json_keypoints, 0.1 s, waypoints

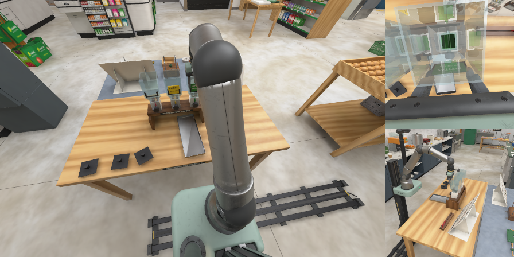R 614 20 317, 6 0 -100, 1 -100 0, 63. Base. Camera 6 138 740, 59 -10 -80, -16 -99 0
{"arm": {"points": [607.2, 20.1, 436.9, 613.9, 61.9, 317.2, 614.5, -21.1, 317.0]}, "base": [0.0, 0.0, 0.000]}

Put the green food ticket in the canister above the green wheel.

{"arm": {"points": [607.3, 21.0, 437.4, 614.2, 66.9, 317.4, 614.1, -26.1, 317.9]}, "base": [0.0, 0.2, 0.000]}
